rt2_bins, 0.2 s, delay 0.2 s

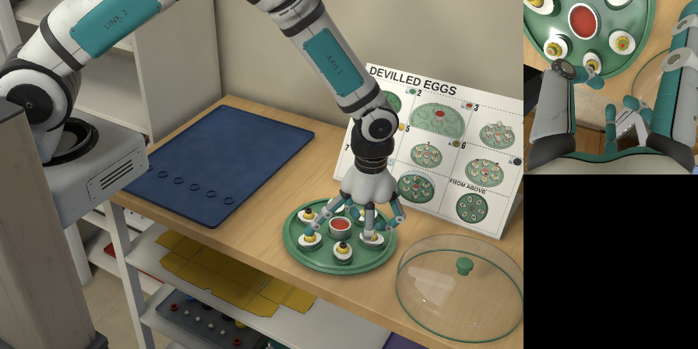R 414 -423 109, 0 0 -100, -42 -91 0, 40, tips 0 -29 132, 111 -36 131, 16 22 132, -16 22 132, -112 -36 129. Base. Camera -402 -757 867, 66 47 -58, 56 -83 -4

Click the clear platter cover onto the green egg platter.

0 135 90 133 128 128 128 182 128 128 128 128 129 129 128 128 128 128 128 128 128 128 128 128 128 128
